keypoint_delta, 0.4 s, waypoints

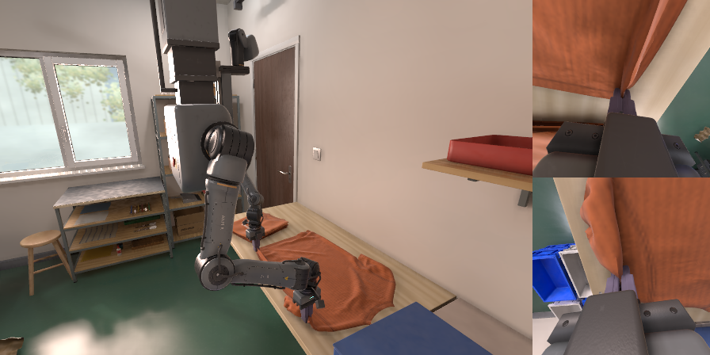R 138 772 791, 1 100 1, 85 -1 52, 7. L -68 772 1277, 3 100 1, -85 3 -53, 4. Base. Camera 1587, 0 27 96, 100 2 0

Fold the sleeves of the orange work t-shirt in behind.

R501491502503500500495500495 L502497501501500502494500497 B500500500
